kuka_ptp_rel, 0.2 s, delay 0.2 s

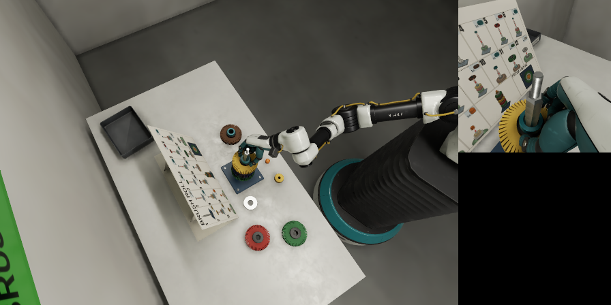R joints 31 46 85 7 -83 94, 536 -621 182, 50 -2 -87, -5 -100 0, 24, tips 15 19 124, 15 72 126, 7 44 63, -10 41 57, -22 41 52. Torso joints 287. Base. Camera 864 -458 1145, -29 -22 -93, -64 76 2

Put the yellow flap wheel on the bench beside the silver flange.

PTP_REL {A1 4.00, A2 0.76, A3 0.80, A4 0.71, A5 -3.94, A6 -2.42}
GRIP(8.6)
SET_thumb({thumb_x 0.6, thumb_y 3.7, thumb_z -0.9})
SET_index({index_x 1.2, index_y -2.4, index_z -0.9})
